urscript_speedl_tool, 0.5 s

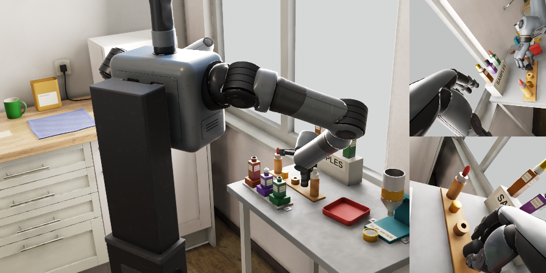R 316 847 1601, 1 100 4, 26 -4 96, 23, tips 17 23 124, 25 64 124, 6 61 125, -13 40 67. L 101 612 1926, 26 96 -9, -91 27 31, 96, tips 17 13 122, 29 -106 123, 6 -107 125, -18 -107 121. Camera 898, -2 38 92, 100 6 0

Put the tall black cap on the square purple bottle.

speedl(in_tool([0.058, -0.016, -0.094, -0.01, 0.07, -1.59]), a=5) # right
rq_move(245) # right
set_thumb([0.006, 0.053, -0.016]) # right
set_index([-0.002, -0.026, -0.008]) # right
set_middle([0.000, -0.019, -0.011]) # right
set_ring([0.000, 0.000, -0.010]) # right
speedl(in_tool([0.000, 0.000, 0.000, 0.00, 0.00, 0.00]), a=5) # left
rq_move(0) # left
set_thumb([0.000, 0.000, 0.000]) # left
set_index([0.000, 0.000, 0.000]) # left
set_middle([0.000, 0.000, 0.000]) # left
set_ring([0.000, 0.000, 0.000]) # left
